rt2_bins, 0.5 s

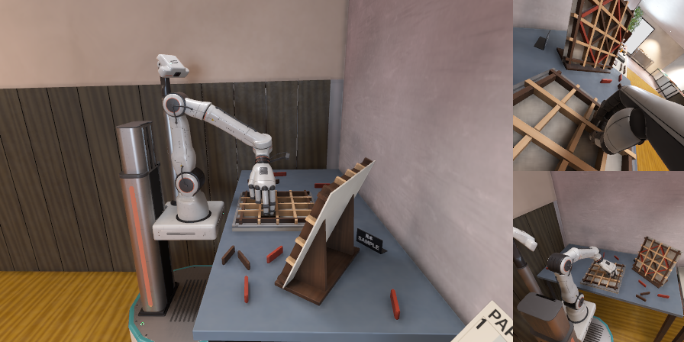R 427 -169 43, 0 -5 -100, 2 -100 5, 8, tips 22 53 176, 33 82 178, 9 82 178, -14 60 80, -31 59 73. Base. Camera 428 -1278 554, -4 96 -29, 100 3 -3

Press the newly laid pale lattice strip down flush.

0 128 128 137 128 128 128 236 128 127 128 128 129 128 128 129 128 128 128 128 128 128 128 128 128 128
